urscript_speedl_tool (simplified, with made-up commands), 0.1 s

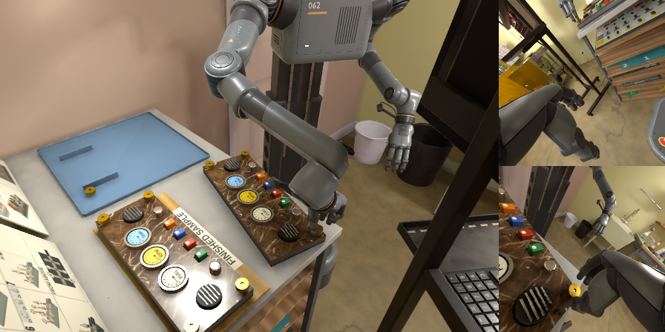R 182 590 557, 1 100 -1, 65 0 76, 34, tips 17 22 124, 26 72 125, 6 72 125, -13 40 66. L 524 691 969, 0 100 0, 27 0 96, 80, tips 17 2 123, 28 -94 124, 6 -95 125, -17 -96 121. Base. Camera 1533, 1 60 80, 100 -1 0

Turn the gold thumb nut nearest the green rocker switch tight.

right: speedl(in_tool([-0.001, -0.001, 0.005, -0.04, 0.03, -1.95]), a=5)
right: rq_move(164)
right: set_thumb([0.000, 0.000, 0.000])
right: set_index([0.000, 0.000, 0.000])
right: set_middle([0.000, 0.000, 0.000])
right: set_ring([0.000, 0.000, 0.000])
left: speedl(in_tool([0.000, 0.000, 0.000, 0.00, 0.00, 0.00]), a=5)
left: rq_move(42)
left: set_thumb([0.000, 0.000, 0.000])
left: set_index([0.000, 0.000, 0.000])
left: set_middle([0.000, 0.000, 0.000])
left: set_ring([0.000, 0.000, 0.000])
set_base([0.000, 0.000, 0.00])
